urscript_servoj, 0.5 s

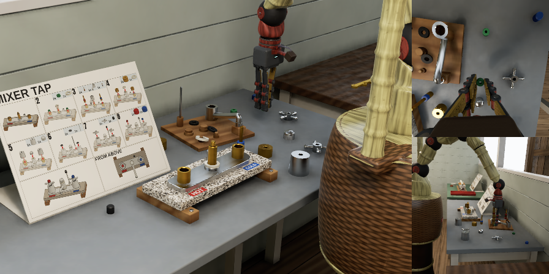R joints 10 28 34 85 0 33 -20, 612 -103 82, 0 0 -100, 18 -98 0, 19. Torso joints 290. Base. Camera -808 1242 810, 72 -57 -40, -60 -80 4
servoj([0.1748, 0.4953, 0.5857, 1.4824, -0.0052, 0.5699, -0.3530])
rq_move(219)
set_torso([0.290])
set_base([0.000, 0.000, 0.0000])

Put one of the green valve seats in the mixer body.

servoj([0.0176, 0.3444, 0.5696, 1.5874, -0.0044, 0.6419, -0.1963])
rq_move(255)
set_base([0.000, 0.000, 0.0002])
